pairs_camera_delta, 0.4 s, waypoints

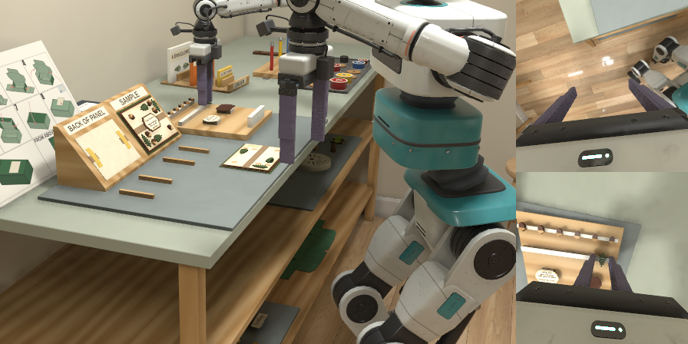R -152 -210 2141, -2 93 36, 29 -34 89, 33. L 79 -48 1299, -2 93 35, 44 -31 84, 126. Base. Camera 626, 2 -93 -36

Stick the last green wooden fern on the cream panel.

R: position x=+0 y=+2 z=+1 grip=-22 | base forward=+0 left=+0 turn_left=+0.0
